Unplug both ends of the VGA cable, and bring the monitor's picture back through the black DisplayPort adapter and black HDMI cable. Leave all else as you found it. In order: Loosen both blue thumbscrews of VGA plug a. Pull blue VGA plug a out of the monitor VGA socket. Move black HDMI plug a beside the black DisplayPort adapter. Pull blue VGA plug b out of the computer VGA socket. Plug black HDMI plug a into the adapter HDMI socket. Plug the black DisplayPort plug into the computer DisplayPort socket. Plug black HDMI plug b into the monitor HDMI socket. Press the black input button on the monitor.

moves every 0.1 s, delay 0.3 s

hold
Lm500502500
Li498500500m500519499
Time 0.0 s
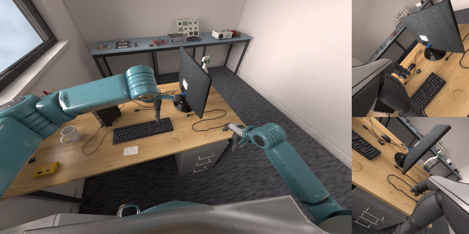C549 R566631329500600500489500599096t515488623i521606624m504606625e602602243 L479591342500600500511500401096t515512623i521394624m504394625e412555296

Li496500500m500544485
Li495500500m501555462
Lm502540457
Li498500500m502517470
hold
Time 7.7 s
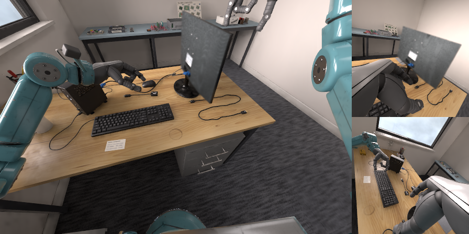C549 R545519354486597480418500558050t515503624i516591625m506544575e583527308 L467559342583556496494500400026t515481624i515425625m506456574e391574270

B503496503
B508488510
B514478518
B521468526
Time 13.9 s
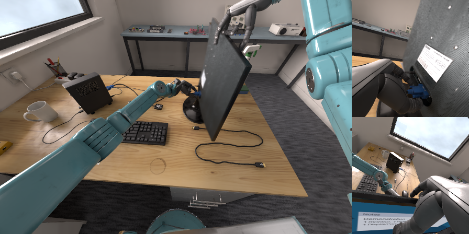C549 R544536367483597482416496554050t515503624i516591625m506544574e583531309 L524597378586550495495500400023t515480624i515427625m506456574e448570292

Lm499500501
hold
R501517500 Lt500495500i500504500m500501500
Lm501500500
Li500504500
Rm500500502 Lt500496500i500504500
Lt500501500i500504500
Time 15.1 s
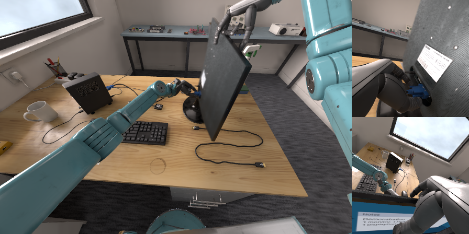C549 R544536367483597483416495554050t515503624i516591625m506543574e583532309 L524597378586550495495500400015t515474624i515433625m507456573e448570293

Li502513497m500500497
Lm500500497
Lt501489497i502511497m500500497
Lt501493498i501507498m500500497
Lt501494499i501506499m500500497
Lm500500497
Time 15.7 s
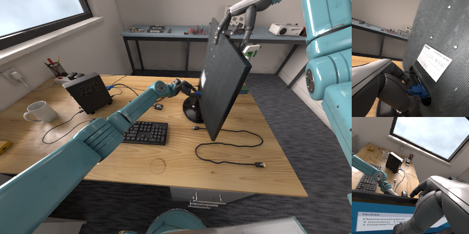C549 R544536367483597483416495555050t515503624i516591625m506543574e583532309 L524597378586550495495500400014t515473624i515433625m507456568e448570293

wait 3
Lt501493498i501507498
Li501508498
Lt501492498m500500499
hold
hold
Lt501491498i501508498m500499499
L501502503i501509498
hold
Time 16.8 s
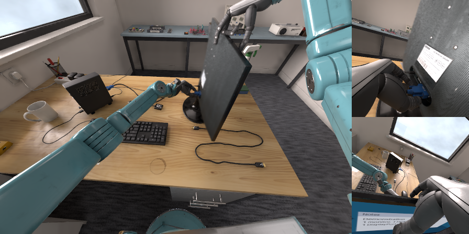C549 R544536367483597483416495555050t515503624i516591625m506543574e583532309 L524597378586550495495500400015t515474624i515433625m507456564e448570293

Lt501489498i501509498
Rm501500502 Lt501488498i501510498
Lt502486497i502511497
Lt501487497i502512497m500500501
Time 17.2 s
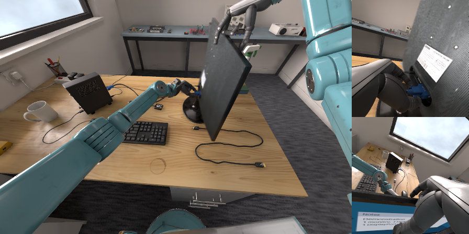C549 R544535367483597483416495554050t515503624i516591625m507543574e583532309 L524597379586550495495500400015t514474624i515434625m507455563e449570293

Lt500500499i500500499m500500502
Lt500505500i500495500m500500503
Rm500500502 Lt495504500i504496500
Lt489500500i511500500m500500502
Rm499500502 Lt484495500i515505500m500500502
Lt486492500i514508500
Lt494491500i506508500m500500502
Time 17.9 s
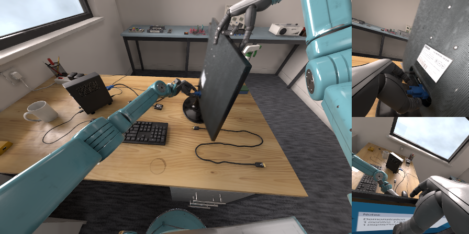C549 R544536367483597483416495554050t515503624i516591625m507543574e583532309 L524597379586550495495500400021t512478624i518430625m507455566e449570293

Lt504488500i498511498
Lt510486499i492514496
Lt512491500
Rm500499502 Lt510494500i495507498
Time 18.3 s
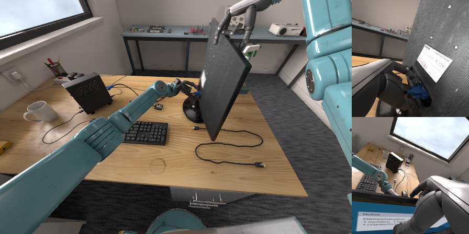C549 R544536367483597483416495554050t515503624i516591625m506543574e583532309 L524597379586550495495500400008t497470624i532439625m507455568e449570293

Lt511495499i495506497m500500501
Li494507497
Rm500500502 Lt512494498i493507497
Lt514494498i493507497
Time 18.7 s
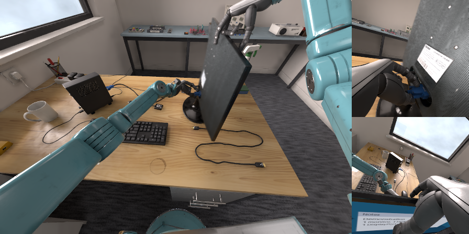C549 R544536367483597483416495555049t515503624i516591625m506543574e583532309 L524597379586550496495500400001t502465624i528443624m507455569e449570293

Lt514494497i493507496
Lt515493497
Lt516492498i495507497
Lt514507502i495493501
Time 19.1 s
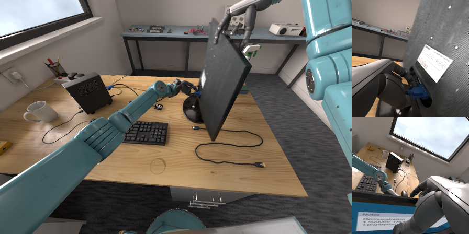C549 R544535367483597483416495554049t515503624i516591625m506543574e583532309 L524597379587550496495501400004t502467623i522441624m507455570e449570293

Lt514508502i496491501
Lt513509502i497490501
Lt503505501i501496501
Lt493501500i508499500
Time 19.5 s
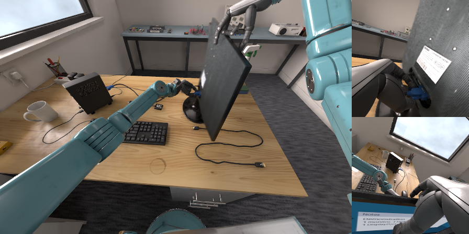C549 R544536367483597482416495554049t515503624i516591625m506543574e583532309 L524598379586550496495501400015t509474624i516433625m507455570e449570293

Lt486496500i514504500
Rm500500501 Lt484492500i515508500
Lt490491500i509509500
Lt500489500i501510499
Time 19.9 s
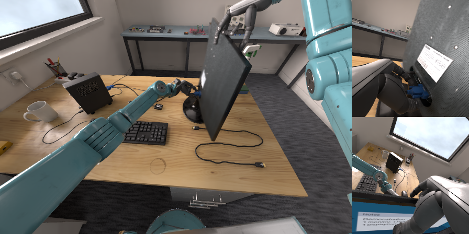C549 R544536367483597482416495555049t515503624i516591625m506543574e583532309 L524597379586550496495500400020t506477624i524431625m507455570e449570293

Lt509487499i494513497
Lt511486499i492513496
Lt510494499i494508497
Lt511495499
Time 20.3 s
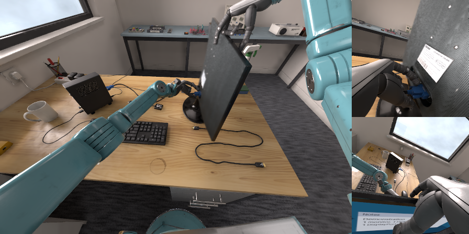C549 R544536367483597483416495554050t515503624i516591625m506543574e583532309 L524597379586550495495500400001t500465625i530443624m507455570e449570293

Li494506497
Lt512495499
Lt513495498i493507496
Lt514494498i494507497
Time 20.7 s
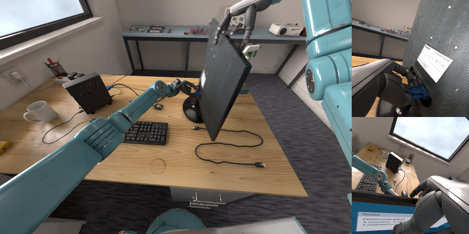C549 R544536367483597483416495554050t515503624i516591625m506543574e583532309 L524597379586550496495501400001t501465624i527442624m507455570e449570293

Lt515494498i494507497
Lt516493498i494507497
Lt517493498
Rm500500502 Lt514495499i497506498
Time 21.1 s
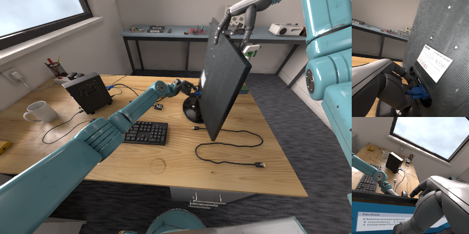C549 R544536367483597483416495554050t515503624i516591625m506543574e583532309 L524597379587550496495501400003t501466622i521441624m507455570e449570293

Lt511505501i499500499
Lt508513503i500492501
Rm500501502 Lt508513503i500492501
Lt505507501
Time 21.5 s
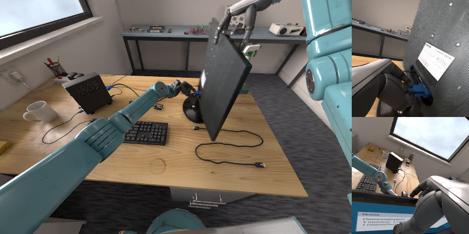C549 R544535367483597483416495554049t515503624i516591625m506543574e583532309 L524599379586551496495500400005t507466622i515437624m507455570e449570292

hold
hold
hold
Rm500499502 Lm500501502
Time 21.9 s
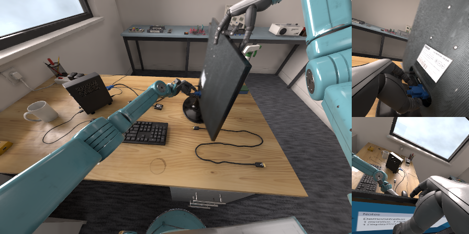C549 R544536367483597483416495554050t515503624i516591625m506544574e583532309 L524597379586550495495500400022t514479624i515429625m507455570e449570293

Lt501500500i500499500m499501504
Lm499501504
hold
Lt500502500i500497500m500500503
Lt500503500i500496500
L501501502
Lm500500502
hold
L502501501
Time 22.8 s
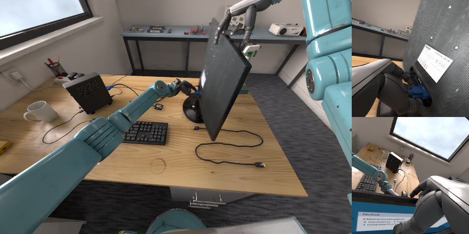C549 R544536367483597483416495555050t515503624i516591625m506543574e583532309 L524597379586550496495500400025t515481624i516425625m506457574e449570293

L503501501500500502500e498495502
L505501501500500504500e499491504
L506501501500500506500e501490504
L507501500500500506500e504490503
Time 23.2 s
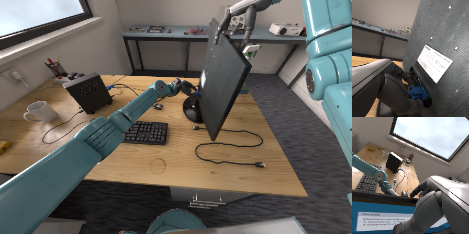C549 R544536367483597482416495554050t515503624i516591625m506543574e583532309 L525597379586551496495500400026t515482624i515425625m506457575e449569293

L507501501500500506500m500500499e505489503
L506501501500500506500e505489503
L506501501500500507500e506489503
L506501501500500507500e507489502
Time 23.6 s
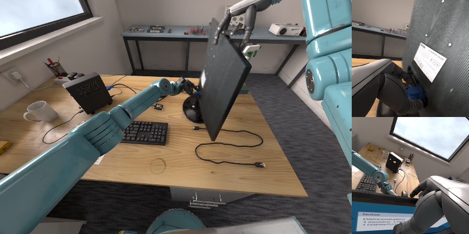C549 R544536367483597483416495554050t515503624i516591625m506543574e583532309 L527598379581558496495500400026t515482624i515425625m506457575e450565295

L507501501500500506500e508490502
hold
hold
Lt500503501
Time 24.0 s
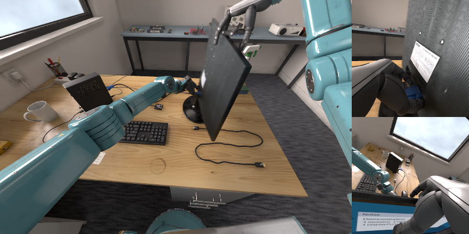C549 R544536367483597483416495555050t515503624i516591625m506543574e583532309 L529597379575566496495500400024t515480624i515425625m506457575e452560296

hold
Lt500500501i500502500
Lt500496500i500504500
L502503501t500496500i500504500
Lt500501500i500504500
Li500504500
Li500504500
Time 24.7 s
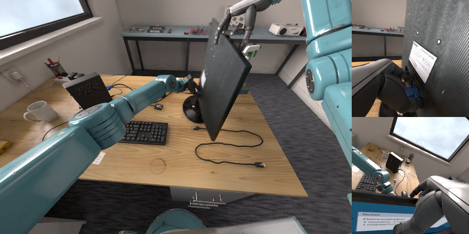C549 R544536367483597482416495555050t515503624i516591625m506543574e583532309 L529597379575566496495500400020t515478624i516427625m506457574e453560296

Li500504500
Li500504500
Li500502500
Lt501487497i501512496m500500499
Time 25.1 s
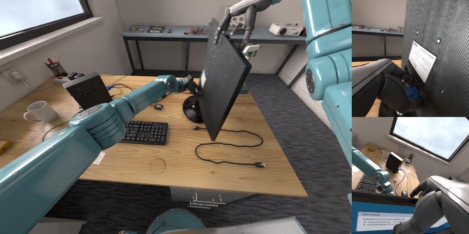C549 R544536367483597482416495555050t515503624i516591625m506543574e583532309 L529597379575566496495500400018t515478624i516432625m506457574e453560296

Lt503472492i504526490m500500497
Lt504460484i506537482
Lt503467488i504531486m500500497
Lt503469489i504529488m500500497
Lt503466487i504533485m500500497
Lt504462484i506536482m500500497
Lm500500497
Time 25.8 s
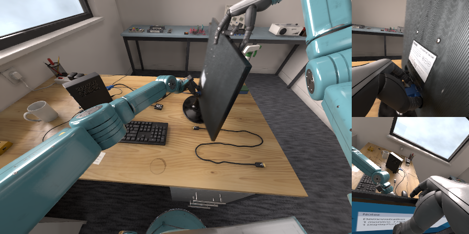C549 R544536367483597482416495555050t515503624i516591625m506543574e583532309 L529598379575566496495500400015t516475624i517434625m506457571e453560296

Lm500500497
L499501502m500500497
L497501502500500501500
L495502502m500499498
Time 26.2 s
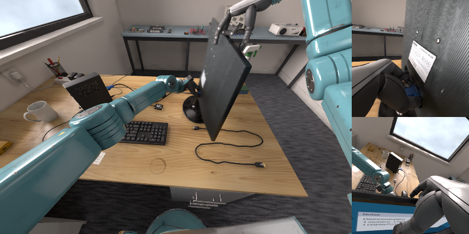C549 R544536367483597482416495555050t515503624i516591625m506543574e583532309 L529597379575566496495500400015t515475624i516434625m506457567e453560296

L494502502e492497502
L492502503e491496503
L490501503e491497502
L489501503e490497502
